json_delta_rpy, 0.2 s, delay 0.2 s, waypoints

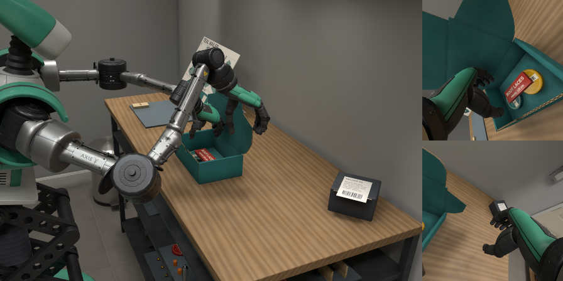R 605 -301 1014, 0 0 -100, 98 -18 0, 52, tips 15 13 124, 21 80 125, 4 80 125, -13 81 122, -28 83 109. L 606 -37 889, 1 49 -87, -100 4 1, 72, tips 15 -4 124, 21 -91 126, 4 -91 125, -13 -91 122, -28 -92 108. Base. Camera 92 -1202 1452, 38 82 -42, 91 -41 1

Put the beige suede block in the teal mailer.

{"right": {"position": {"x": 0.5, "y": 1.0, "z": 0.1}, "rotation": {"roll": -0.1, "pitch": 0.0, "yaw": 0.0}, "grip": 0.54, "thumb": {"thumb_x": -0.4, "thumb_y": -0.2, "thumb_z": -0.3}, "index": {"index_x": 0.0, "index_y": 0.3, "index_z": 0.4}, "middle": {"middle_x": 0.0, "middle_y": 0.1, "middle_z": 0.0}, "ring": {"ring_x": 0.0, "ring_y": 0.6, "ring_z": 0.0}, "little": {"little_x": -0.1, "little_y": 0.1, "little_z": 0.0}}, "left": {"position": {"x": -50.7, "y": 99.8, "z": -1.4}, "rotation": {"roll": -2.5, "pitch": 0.1, "yaw": -4.5}, "thumb": {"thumb_x": 0.1, "thumb_y": -1.0, "thumb_z": 0.0}, "index": {"index_x": 0.0, "index_y": 0.1, "index_z": 0.0}, "middle": {"middle_x": -0.6, "middle_y": -0.6, "middle_z": 0.3}, "ring": {"ring_x": 0.0, "ring_y": -0.2, "ring_z": 0.0}, "little": {"little_x": 0.2, "little_y": 0.8, "little_z": 0.3}}, "base": {"forward": 0.0, "left": -0.2, "turn_left": 0.0}}
